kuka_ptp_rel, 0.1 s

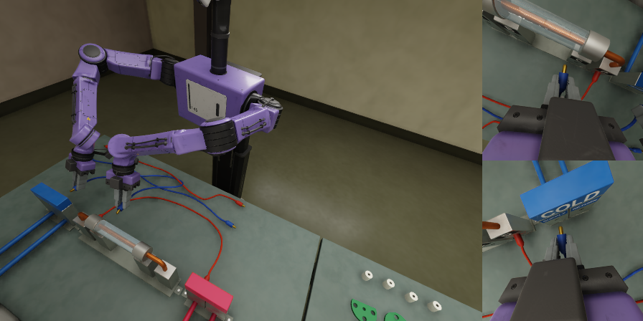R joints 109 48 48 102 55 56 -126, 589 -258 139, 44 -4 -90, -8 -100 0, 17. L joints 105 2 62 82 58 82 -100, 558 -28 178, 41 15 -90, 34 -94 0, 17. Torso joints 820. Base. Camera 749 499 876, -64 -31 -70, -53 84 12

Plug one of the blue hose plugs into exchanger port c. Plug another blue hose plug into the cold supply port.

R: PTP_REL {A1 -1.21, A2 -0.38, A3 -0.10, A4 -1.00, A5 0.33, A6 -1.76, A7 -0.86}
R: GRIP(0.0)
L: PTP_REL {A1 -1.94, A2 -0.76, A3 -0.66, A4 -1.48, A5 -0.74, A6 -2.01, A7 -0.31}
L: GRIP(0.3)
